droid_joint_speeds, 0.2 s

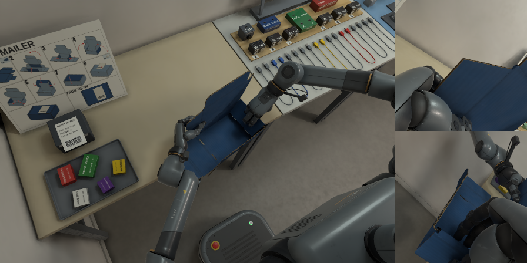R joints 52 70 -74 90 -51 56 90, 482 -160 911, -1 7 -100, -15 99 7, 27, tips 17 27 123, 26 70 125, 6 71 124, -13 40 65. L joints 10 48 -44 110 37 0 86, 547 45 962, 9 -98 -19, -100 -8 -3, 0, tips 18 -40 123, 24 -54 124, 6 -54 125, -13 -54 120. Torso joints 701. Base. Camera 213 315 1791, 34 -26 -90, -49 -87 7

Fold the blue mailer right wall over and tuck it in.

[0.14, 0.00, -0.11, 0.05, -0.28, -0.06, 0.24, 0.77, 0.000, 0.000, 0.000, 0.000, -0.006, -0.002, 0.000, -0.006, 0.000, 0.000, 0.000, -0.006, 0.00, -0.01, 0.00, 0.00, 0.00, -0.01, 0.00, 1.00, 0.000, 0.000, 0.000, 0.000, 0.000, 0.000, 0.000, 0.000, 0.000, 0.000, 0.000, 0.000, 0.000, 0.000, 0.000, 0.00]
